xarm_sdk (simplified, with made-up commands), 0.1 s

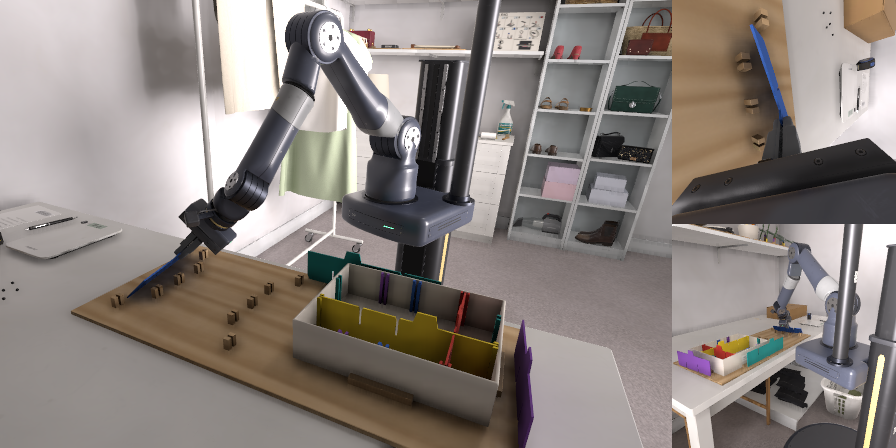R 612 -156 71, 39 -59 -71, 38 -60 71, 2. Base. Camera 955 624 452, -68 -64 -36, -69 72 4
arm.set_servo_cartesian([611.8, -156.5, 71.0, 134.9, -0.2, 32.8])
arm.set_gripper_position(14)
base.move(0.0, 0.0, 0.0)

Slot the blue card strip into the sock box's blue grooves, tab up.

arm.set_servo_cartesian([612.8, -157.5, 93.4, 137.2, -0.4, 32.7])
arm.set_gripper_position(2)
base.move(-0.1, -0.1, 0.0)
